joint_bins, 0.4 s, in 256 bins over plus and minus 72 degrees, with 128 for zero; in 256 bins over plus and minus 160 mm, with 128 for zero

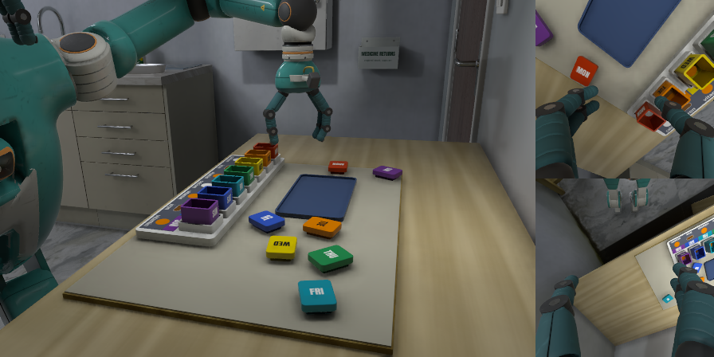R joints 153 54 -77 99 131 -101 -6, 370 -36 307, 0 0 -100, 0 100 0, 126, tips 0 -75 146, 12 74 147, -12 74 147. L joints 91 126 -73 109 -69 80 -114, 358 530 90, 0 -1 -100, -51 -86 0, 78, tips 0 51 146, 12 -44 147, -12 -44 147. Torso joints 384. Base. Camera 923 -162 310, -65 69 -33, 73 68 -3

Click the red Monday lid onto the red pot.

128 128 128 128 128 128 128 255 128 128 128 128 128 128 128 128 128 122 119 133 110 128 131 171 130 128 124 128 128 129 128 128 127 128 128 128 128 128
